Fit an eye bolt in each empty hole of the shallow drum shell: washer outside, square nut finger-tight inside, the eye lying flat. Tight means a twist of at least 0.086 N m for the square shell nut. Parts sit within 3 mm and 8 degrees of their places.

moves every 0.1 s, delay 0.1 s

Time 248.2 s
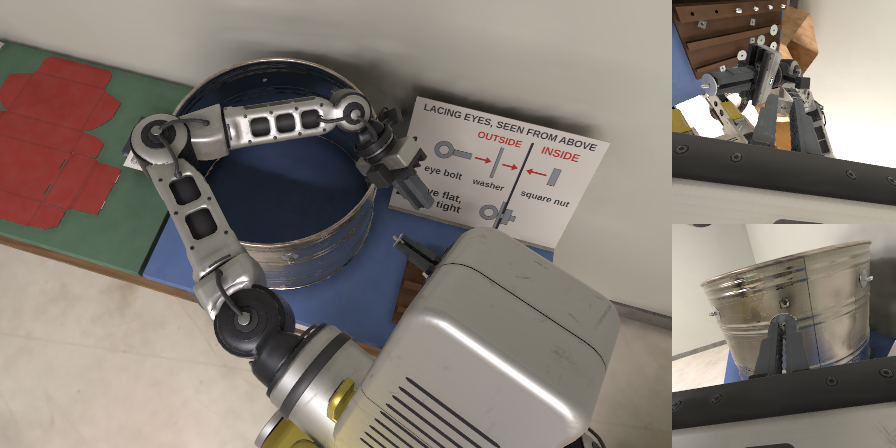C566 R530727341420486558559500581006e595722240 L537697346563561453560422480015e436660351

R497499502 L465492514462476511500
L463496514461478512500
L462498514460480513500
L462499514459482514500
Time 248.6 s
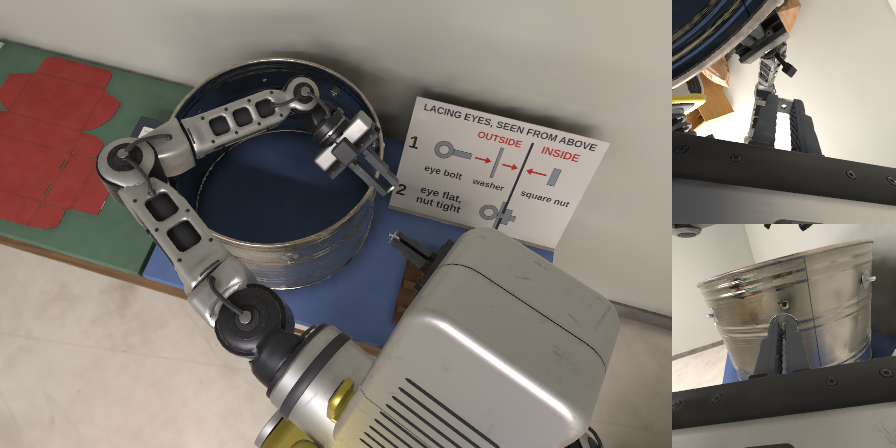C566 R528727342420486558559500581006e594722242 L519693353573541446568449553015e422663340

L464501513458485514500
L470507511458487514500
L477516509458489514500
L484524507457491514500
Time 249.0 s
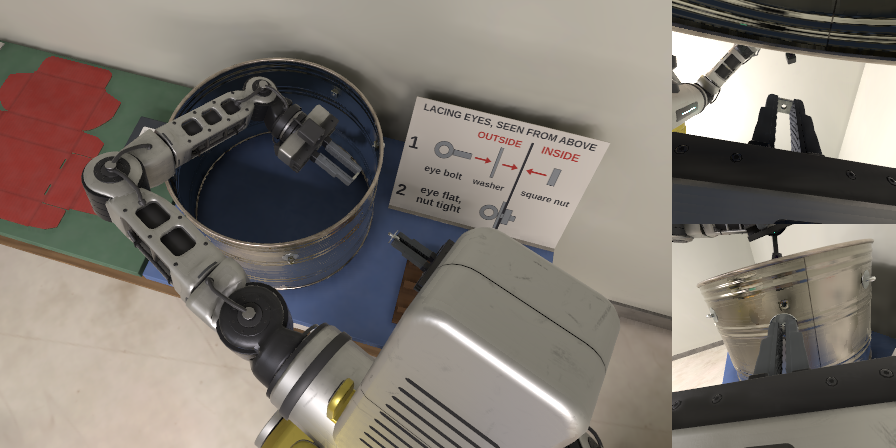C566 R528727342420486558559500581006e594722242 L507695358578524442560500580015e418665337

L491532505458493514500
L496537503463496513500
L498539502470498511500e522508519
L499538501479498508500e523509518
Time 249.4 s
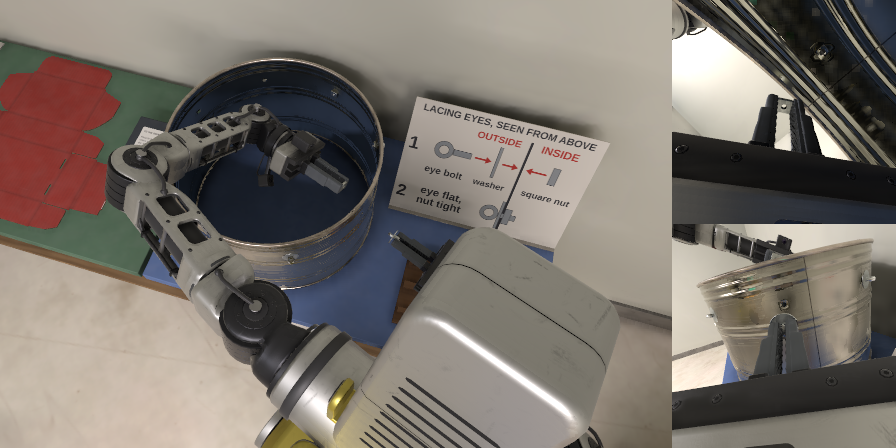C566 R529727342420486558559500581006e594722242 L503712360580503440545562564015e426668344

L499533501489499504500
L500526500495500502500
L500518499
L500510499
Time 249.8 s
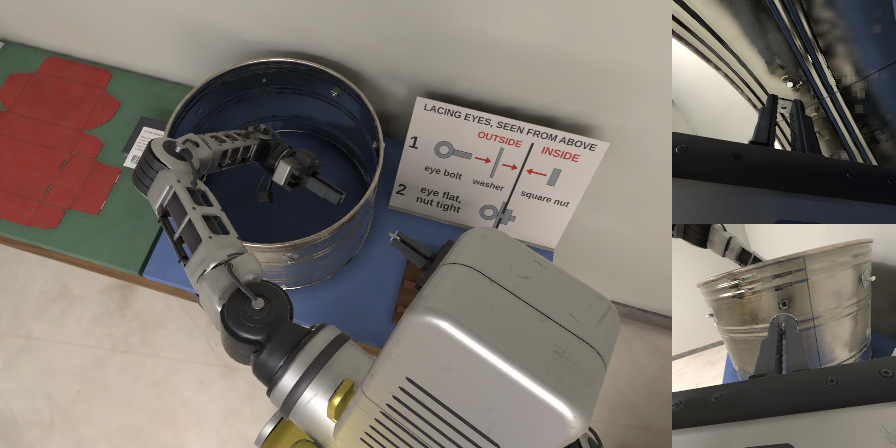C566 R529727342420486558559500581006e594722242 L503724360581500441542571557015e434673349

L500504500
hold
hold
hold
R494499504499500498500 L503499498
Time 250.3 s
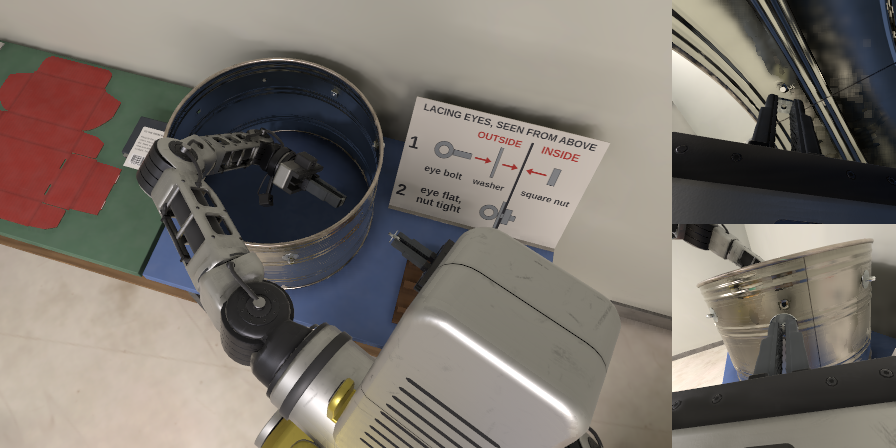C566 R529727342420486558559500581006e594722242 L503725360581500441542571557015e434673349

R488498509498499496500 L507499495
R481496513496499495500 L511499493
R478495516495500494500 L513499491500499500500
R480496514496500494500 L512499492
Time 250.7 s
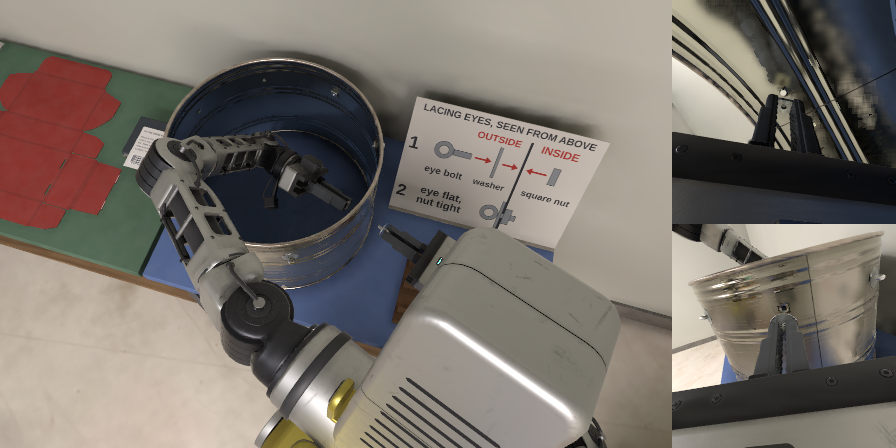C566 R522725347419493558558500581006e594719247 L506724358581500441542571557015e434673349

R486497510497500495500 L508499494
R493498506 L504499497
hold
hold
